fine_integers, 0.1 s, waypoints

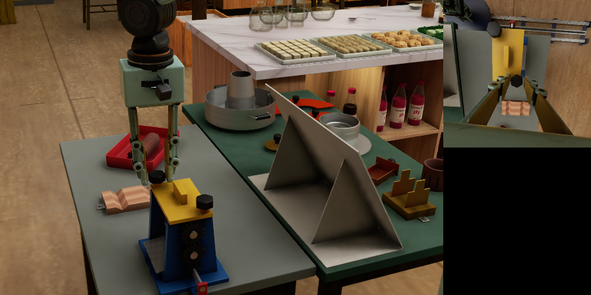R 579 -466 203, 0 0 -100, 100 -7 0, 42. Base. Camera 811 558 756, -31 -85 -43, -94 34 1
57872,-46567,20305,-22926,-21450,-42,4192,0,0,0

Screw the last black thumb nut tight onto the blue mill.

57857,-46636,20350,-16706,-26572,-46,4197,36,-1,-3
